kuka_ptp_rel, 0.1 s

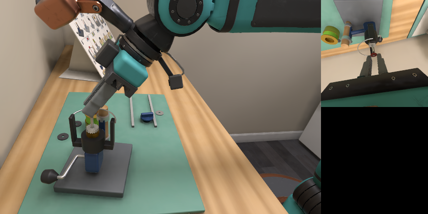R joints 19 5 89 0 50 0, 799 -253 198, 56 -19 -80, 33 94 0, 16. Base. Camera 881 82 408, -49 -70 -52, -85 51 11

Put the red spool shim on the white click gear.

PTP_REL {A1 -0.01, A2 0.03, A3 0.46, A4 -0.01, A5 -0.49, A6 0.02}
GRIP(14.8)
